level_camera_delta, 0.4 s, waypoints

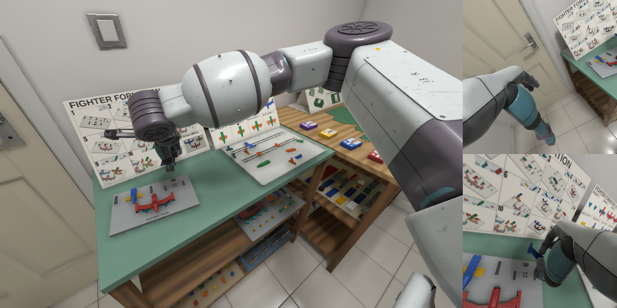R -194 372 455, 1 100 0, -8 0 100, 2, tips 24 42 133, 27 73 135, 9 56 78. L -489 204 24, 0 100 0, 55 0 -83, 119, tips 22 14 152, 30 -130 154, 6 -130 154. Base. Head -34 36. Camera 448, 0 58 81, 100 0 0

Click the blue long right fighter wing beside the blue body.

R402508431498470501498t501505498i501496498m500500500 L500499500500500500500 B500500500 E501500
